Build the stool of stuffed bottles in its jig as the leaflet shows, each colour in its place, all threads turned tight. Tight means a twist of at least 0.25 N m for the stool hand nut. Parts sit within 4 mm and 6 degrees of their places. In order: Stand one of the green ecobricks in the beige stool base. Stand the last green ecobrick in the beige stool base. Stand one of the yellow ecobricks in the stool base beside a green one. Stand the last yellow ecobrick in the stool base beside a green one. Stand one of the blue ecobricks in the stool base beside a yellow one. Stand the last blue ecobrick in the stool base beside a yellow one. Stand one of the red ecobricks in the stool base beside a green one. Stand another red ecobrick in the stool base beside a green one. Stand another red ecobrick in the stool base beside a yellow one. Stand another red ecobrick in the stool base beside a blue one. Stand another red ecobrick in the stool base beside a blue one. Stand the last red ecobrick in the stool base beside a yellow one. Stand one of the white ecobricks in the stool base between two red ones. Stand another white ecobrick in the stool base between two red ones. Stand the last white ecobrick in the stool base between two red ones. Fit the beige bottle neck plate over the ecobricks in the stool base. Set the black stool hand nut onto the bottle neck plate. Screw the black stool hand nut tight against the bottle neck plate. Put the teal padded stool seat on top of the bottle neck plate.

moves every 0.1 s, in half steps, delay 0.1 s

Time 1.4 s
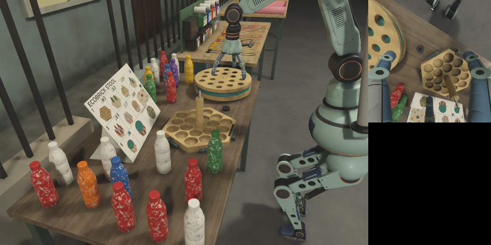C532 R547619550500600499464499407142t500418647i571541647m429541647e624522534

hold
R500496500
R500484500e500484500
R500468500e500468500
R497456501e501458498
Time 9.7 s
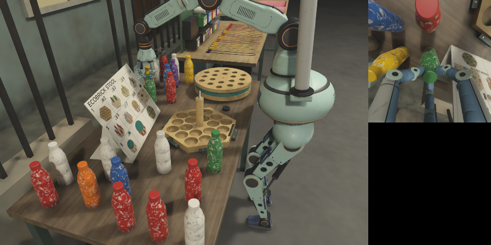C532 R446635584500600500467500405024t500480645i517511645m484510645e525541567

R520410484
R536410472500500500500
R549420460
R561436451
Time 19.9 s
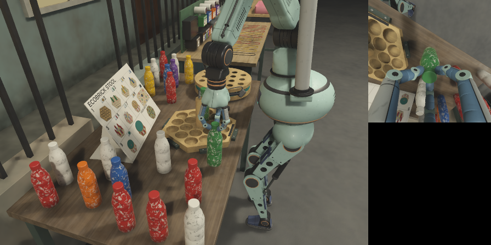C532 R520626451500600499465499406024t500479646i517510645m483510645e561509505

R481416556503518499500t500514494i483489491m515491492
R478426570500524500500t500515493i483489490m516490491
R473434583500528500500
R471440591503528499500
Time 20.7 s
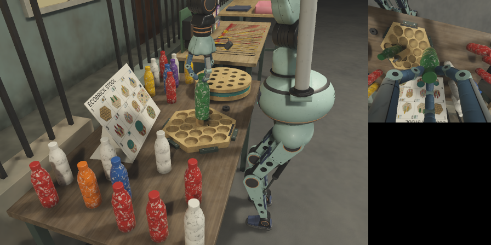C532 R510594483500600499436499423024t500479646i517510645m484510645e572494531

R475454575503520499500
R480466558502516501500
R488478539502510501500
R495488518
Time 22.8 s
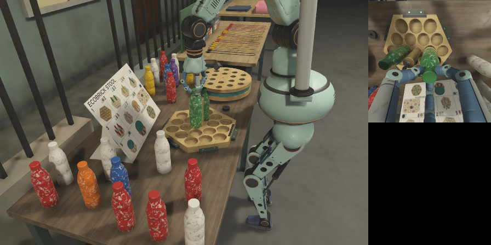C532 R505622502500600501424501435024t500479646i517510645m484510645e560500531

R500540500i484488490m516491491
R502530501
R502524501
R500514500
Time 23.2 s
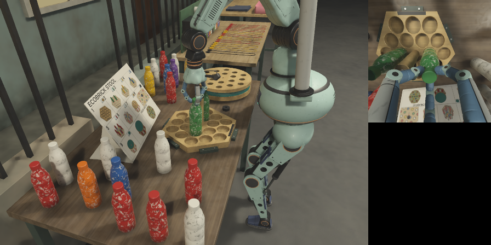C532 R505632502501600500424501435024t500479646i518510645m484510644e554504529

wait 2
Rt500516492m515491492
Rt500512494i487491493m511493494
Rt500504498i495497498m504497498
Rt500499500i501500500m499500500
Rt500497500i503501500m497502500
Ri502501500
hold
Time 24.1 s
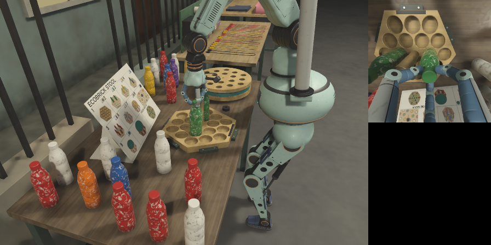C532 R505634502501600500424501435028t500477646i519511645m482511645e553505529

hold
hold
hold
hold
R501474503t500493501i506504501m494503501
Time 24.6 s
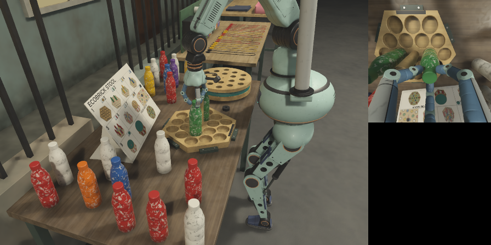C532 R505634502501600500424501435031t500476646i520511645m480512645e553505529

R503448511t500492501i507505501m492504502
R513440539t500492501i507504501
R524446570m495502501
R533462591i502501500
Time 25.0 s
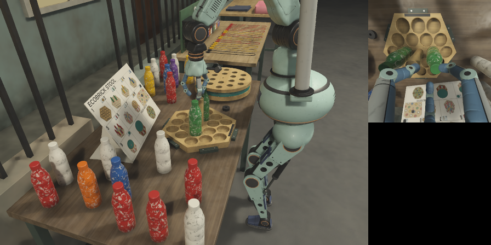C532 R507624508500600500424500435046t500468647i527515646m474516646e559500533

R534478600
R531488606i501501500
R527492606
R519494608
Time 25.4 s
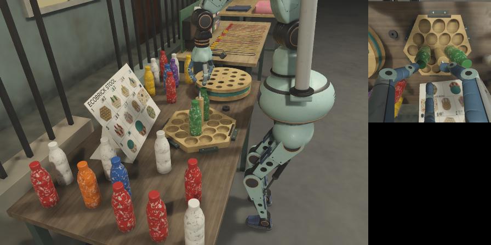C532 R514619530500600499424500435049t500467647i528516646m472516646e570493544

R511498610
R502502610
R496504609
R489506612
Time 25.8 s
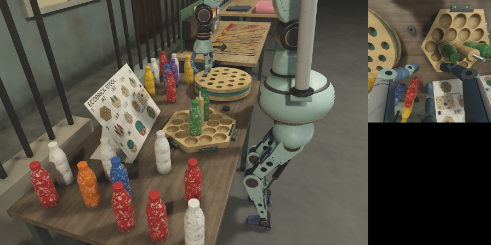C532 R516618554500600499424500435049t500467647i528516646m472516646e574492551

R484508610
R482508609
R481508610
R479508609
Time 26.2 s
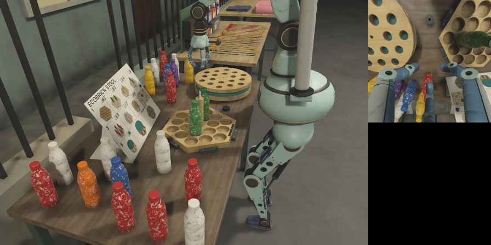C532 R513620577500600499424500435049t500467647i528516646m472516646e570494559

R479510609
R481510610
R482508609
R481508610
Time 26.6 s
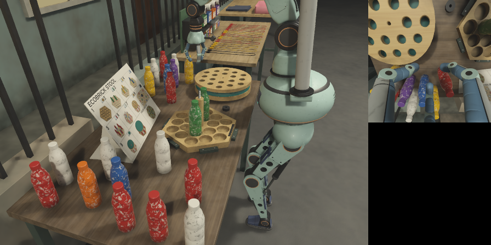C532 R508621601500600499424500435049t500467647i528516646m472516646e564499569

R482510609
R482510609
R482508609
R483508607
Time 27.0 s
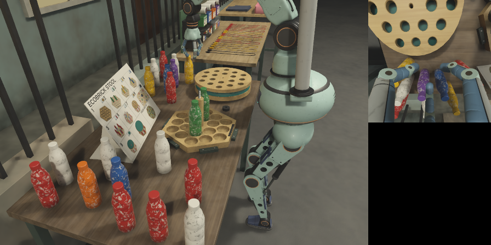C532 R504623625500600499424500435049t500467647i528516646m472516646e558507581

R481508606
R483508598
R486508585
R490506565
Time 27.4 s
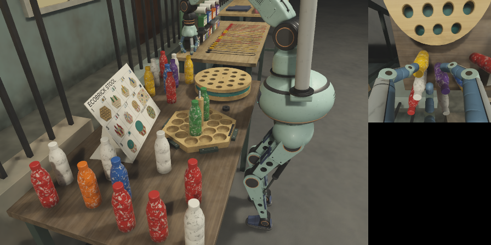C532 R500625648500600499424500435049t500467647i528516646m472516646e554518594

R493502542
R496500520
hold
hold
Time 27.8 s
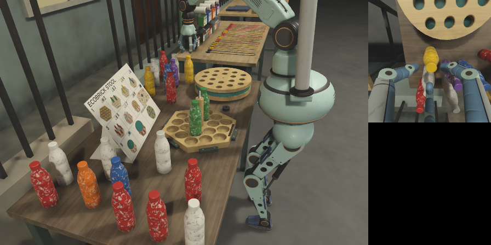C532 R499625656500600500424500435049t500467647i528516646m472516646e553524600

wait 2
R496516498
R494532494501502503500t500505500i496498500m504498500
R494540494
R495538497500500500500t500505500i495497500m504498500
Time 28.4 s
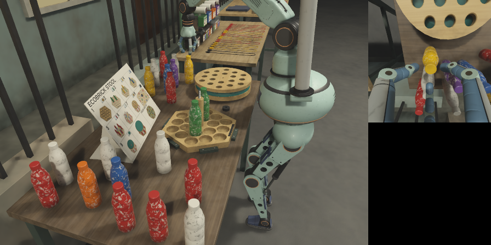C532 R498629655499600500424500435048t500468647i528516646m472516646e552526600

R496534498t500505500i496498500m504498500
R498526499t500505500i496498500m504498500
R500516500i496498500m504498500
R500504500t500504498i495497498m505497498
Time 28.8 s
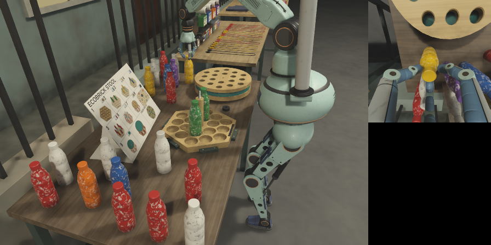C532 R498636655500600500424500435036t500475647i523513646m477513646e550529601

Rt500501500i498499500m502499500
Rt500505498i495497498m505497498
Rt500510497i489494495m511493495
Rt500516493i482489490m519489490
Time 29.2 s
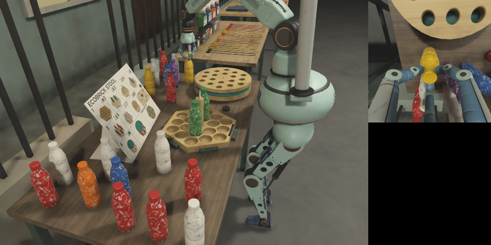C532 R498637655499600500424500435027t500478646i519511646m481511646e550529602

Rt500515493i482489490m519489490
hold
Rm517490490
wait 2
R501474498
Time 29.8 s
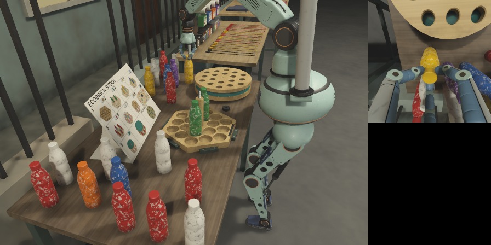C532 R498637655499600500424500435024t500480645i517510645m483510645e550529602

R500446496
R501420485
R505408471
R507410449
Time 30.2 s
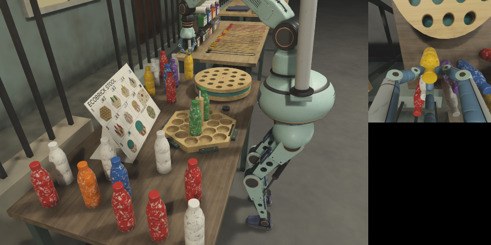C532 R498626653499600500424500435024t500480645i517510645m483510645e552524598

R511424429
R514442412
R514458403
R513468400
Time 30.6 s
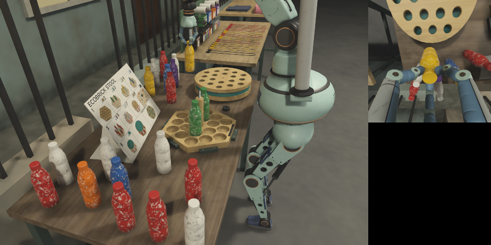C532 R500610638499600501424500435024t500480645i517510645m483510645e559509586

R515470397
R514472398
R515470397
R515472397
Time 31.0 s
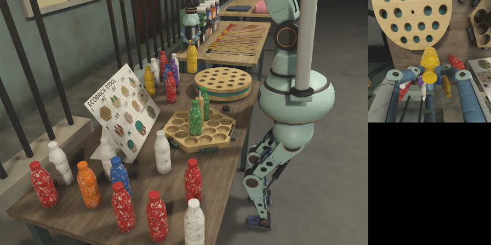C532 R504603616499600501424500435024t500480645i517510645m483510645e566499573

R515472397
R514472398
R513472396
R515472397
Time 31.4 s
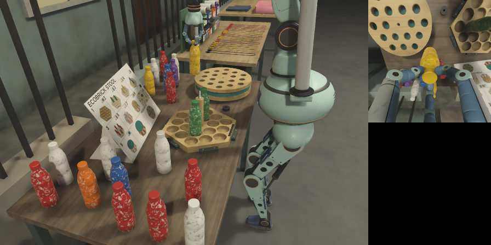C532 R507597593499600501424500435024t500480645i517510645m483510645e576492561

R515472397
R514472398
R512472397
R514470394
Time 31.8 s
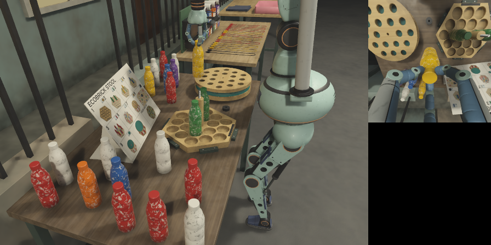C532 R511591571499600501424500435024t500480645i517510645m483510645e586488553

R513472396
R513472396
R513472396
R513472396
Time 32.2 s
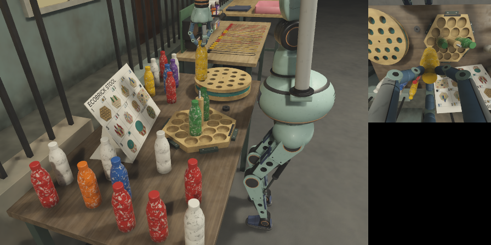C532 R514585548500600501424500435024t500480645i517510645m483510645e593486550

R514472394
R514476394
R511484395
R511502404
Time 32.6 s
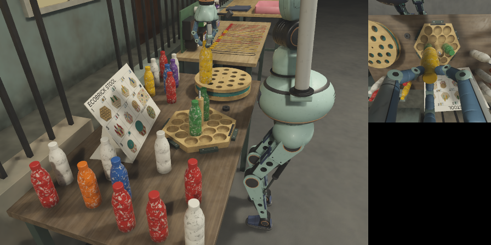C532 R518579525500600501424500435024t500480645i517510645m483510645e595486549

R510520419
R507524440
R504522463
R501512482
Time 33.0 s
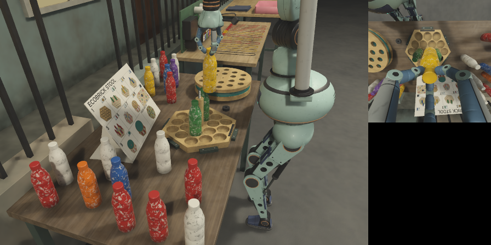C532 R521582508500600501424501435024t500480645i517510645m483510645e590487546

hold
hold
hold
hold
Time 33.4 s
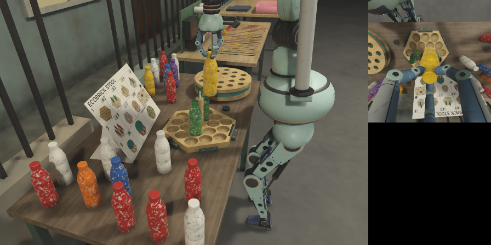C532 R521583505500600500424500435024t500480645i517510645m483510645e589487545

R500520500
R501544498
R501566498
R503580499
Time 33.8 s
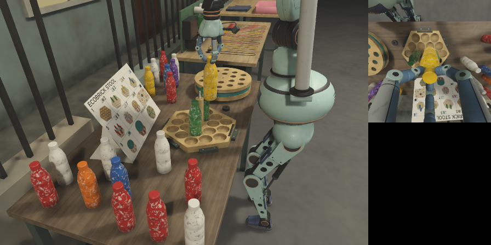C532 R521590505500600500424500435024t500480645i517510645m483510645e587487544

R502590501
R502594501
R502596501
R500594500
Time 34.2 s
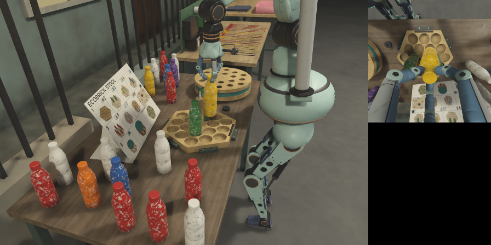C532 R521610505500600501424501435024t500480645i517510645m483510645e578490539

R500580500
R502564501
R502552501
R500540500
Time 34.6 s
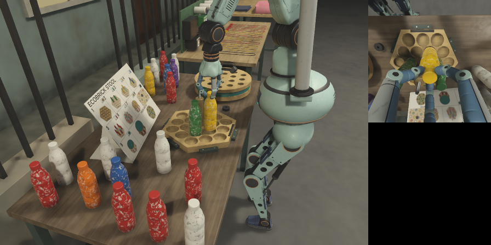C532 R521627505500600501424501435024t500480645i517510645m483510645e566496534

R501530498
R501524498
R502514501498498499500
hold
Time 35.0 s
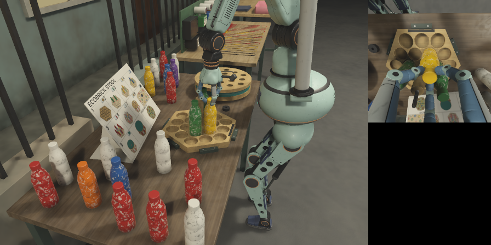C532 R521634505500600501424501435024t500480645i517510645m483510645e561499531

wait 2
Rt500511495i487492494m513493494
Rt500504498i495497498m504497498
Rt500499500i501500500m499500500
Rt500497500i503501500m497501500
Rt500497500
R498500499i502501500m499501500
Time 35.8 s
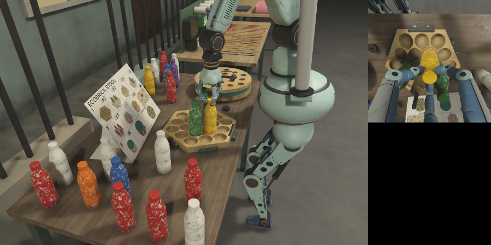C532 R521634505500600500424500435028t500478646i519511645m481511645e561499531

Ri500501500
R500500500
hold
hold
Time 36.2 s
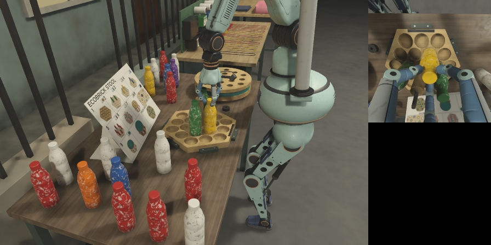C532 R521634505501600500424500435031t500476646i520512645m480512645e561499531

R496474503t500494500i505502500m495503500
R491448509t500492501i507503501m493504501
R469440531502502501500i507503501m493504501
R445448552t500496501i505503501m495503501
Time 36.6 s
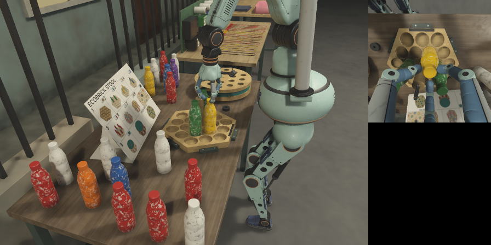C532 R520628506500600500424500435038t500472646i523514645m477514645e564497533

R426468565501500503500t500498500
R420486573
R418494576t500499500m499500500
R420494577
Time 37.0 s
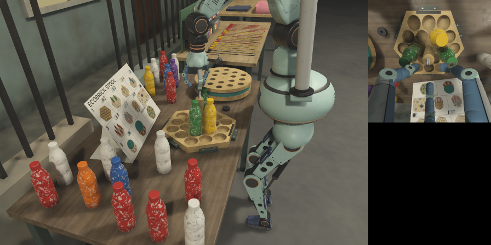C532 R505620519499600500424499435048t500468646i528516646m472516646e563497540

R420494580503500504500
R420496580
R423498583
R427500585504500502500
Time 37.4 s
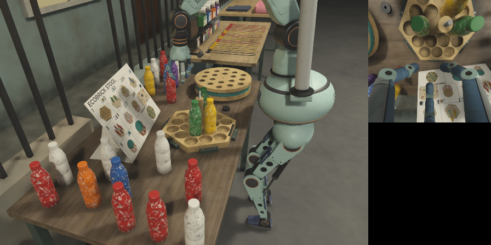C532 R488619536498600500424499435049t500467647i528516646m472516646e555502545

R430500587
R435502587503500504500
R439506592
R442508594
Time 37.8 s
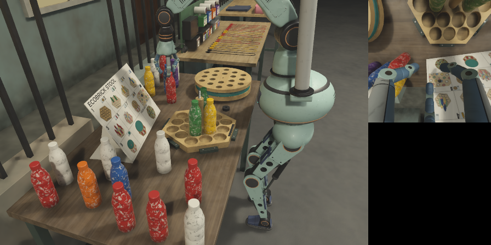C532 R472619556497600501424499435049t500467647i528516646m472516646e546509553

R446508596501500503500
R448510597503500504500
R451512599
R455514601
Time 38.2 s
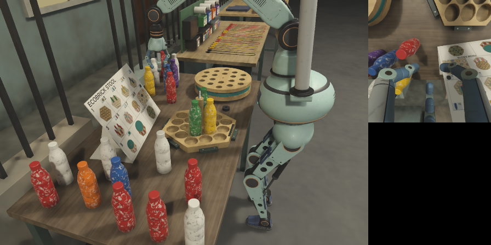C532 R459621577496600502424498435049t500467647i528516646m472516646e538519562

R455514601501500503500
R456514599503500504500
R461512593503502504500
R465510581
